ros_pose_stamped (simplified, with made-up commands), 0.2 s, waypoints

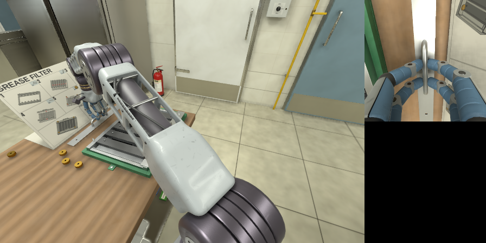R 1047 -90 42, -1 1 -100, 93 37 0, 4, tips 19 -10 146, 18 10 146, -18 10 146, -18 -10 146. Base. Camera 277 126 535, 53 -58 -62, -74 -67 0
pose: {position: {x: 1.0472, y: -0.0897, z: 0.0424}, orientation: {x: -0.563, y: -0.826, z: -0.001, w: 0.004}}
gripper: {position: 0.0038}
thumb: {thumb_x: 0.0185, thumb_y: -0.0099, thumb_z: 0.1465}
index: {index_x: 0.0184, index_y: 0.0099, index_z: 0.1463}
middle: {middle_x: -0.0184, middle_y: 0.0097, middle_z: 0.1462}
ring: {ring_x: -0.0184, ring_y: -0.0101, ring_z: 0.1464}
base: {forward: 0.0000, left: 0.0000, turn_left: 0.000}

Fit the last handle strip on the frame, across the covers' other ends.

pose: {position: {x: 1.0466, y: -0.0889, z: 0.0764}, orientation: {x: -0.563, y: -0.826, z: -0.002, w: 0.002}}
gripper: {position: 0.0000}
thumb: {thumb_x: 0.0185, thumb_y: 0.0107, thumb_z: 0.1357}
index: {index_x: 0.0184, index_y: -0.0180, index_z: 0.1306}
middle: {middle_x: -0.0184, middle_y: -0.0182, middle_z: 0.1303}
ring: {ring_x: -0.0184, ring_y: 0.0185, ring_z: 0.1297}
base: {forward: 0.0000, left: -0.0001, turn_left: 0.000}
